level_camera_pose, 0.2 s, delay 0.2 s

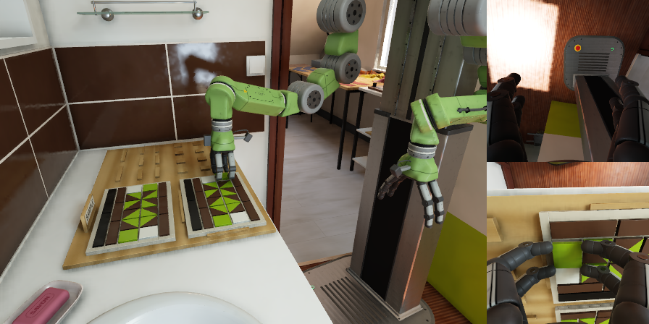R -72 427 843, -3 100 -6, 25 -5 -97, 34, tips 18 -26 130, 18 24 130, -18 24 130, -18 -25 130. L 429 450 699, 0 100 0, -41 0 91, 126, tips 18 74 147, 18 -74 147, -18 -74 147, -18 74 147. Base. Camera 456, -1 41 91, 100 2 0
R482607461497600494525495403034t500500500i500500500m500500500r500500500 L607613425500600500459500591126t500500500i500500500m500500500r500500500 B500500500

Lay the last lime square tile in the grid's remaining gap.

R482608461499600499525499403019t500503499i500494498m500494497r500507498
